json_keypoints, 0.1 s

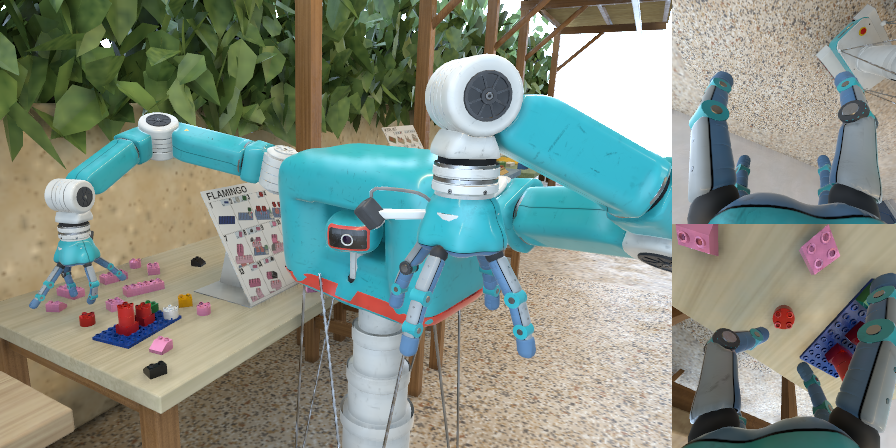R 493 -409 75, 0 0 -100, -20 98 0, 49, tips 0 -31 123, 96 0 108, 0 31 123, -96 0 109. L 404 431 274, 0 0 -100, 0 -100 0, 126, tips 0 73 123, 73 0 123, 0 -73 123, -73 0 123. Base. Camera 811 675 482, -68 -69 -24, -71 70 1
{"right": {"points": [492.8, -409.3, 195.0, 499.6, -442.8, 75.0, 485.8, -375.6, 75.0], "thumb": [0.0, -30.6, 122.9], "index": [95.9, 0.0, 108.3], "middle": [0.0, 31.4, 122.7], "ring": [-95.5, 0.0, 109.2]}, "left": {"points": [403.9, 431.1, 394.1, 403.4, 358.1, 274.1, 403.6, 504.2, 274.1], "thumb": [0.0, 72.7, 123.1], "index": [72.8, 0.0, 123.1], "middle": [0.0, -72.8, 123.1], "ring": [-72.8, 0.0, 123.1]}, "base": [0.0, 0.0, 0.000]}

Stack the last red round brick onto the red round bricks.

{"right": {"points": [486.4, -425.2, 175.6, 492.4, -458.8, 55.6, 479.9, -391.5, 55.6], "thumb": [0.0, -29.8, 123.1], "index": [96.0, 0.0, 108.2], "middle": [0.0, 31.5, 122.7], "ring": [-96.2, 0.0, 108.6]}, "left": {"points": [403.9, 431.5, 393.5, 403.4, 358.5, 273.5, 403.5, 504.6, 273.5]}, "base": [0.2, 0.0, 0.000]}
